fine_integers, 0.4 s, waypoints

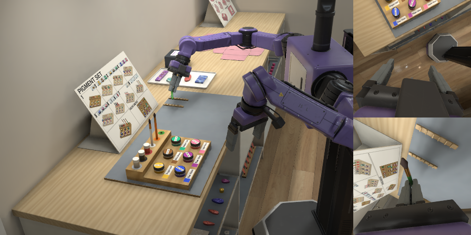R 607 -257 104, 39 45 -80, -88 -8 -47, 8. L 403 395 232, 13 -22 -97, -86 -51 0, 94. Base. Camera 598 1388 885, 0 -87 -49, -100 4 -6
60654,-25680,10436,-19401,15845,-308,755,40340,39514,23238,25977,-14819,3379,9358,0,0,0

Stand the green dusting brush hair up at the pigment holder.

62173,-14410,14394,-22914,9733,-5433,559,40369,39546,23218,25974,-14818,3383,9400,-4,0,5
